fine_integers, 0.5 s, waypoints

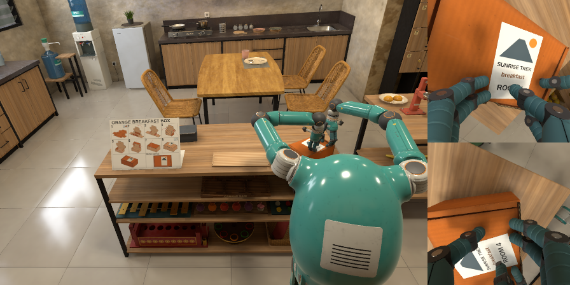R 594 16 896, -7 7 -99, -80 -60 2, 33, tips 0 -28 146, 12 22 146, -12 22 147. L 535 77 899, 35 -7 -93, 82 -46 34, 26, tips 0 24 145, 12 -21 146, -12 -18 146. Base. Camera -890 245 1813, 80 25 -54, 26 -96 -6
59406,1630,89622,-27811,13885,1495,3298,0,-2794,14612,1151,2226,14636,-1151,2202,14658,53471,7746,89893,24658,14692,3891,2630,0,2352,14548,1151,-2149,14631,-1151,-1826,14606,0,0,0

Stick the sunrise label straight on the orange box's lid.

59133,1803,88524,-28009,13824,1854,3023,0,-2461,14713,1151,2220,14641,-1151,2247,14642,53597,7748,89511,23582,14085,4507,2425,0,2322,14586,1151,-2224,14661,-1151,-1354,14610,1,1,-2
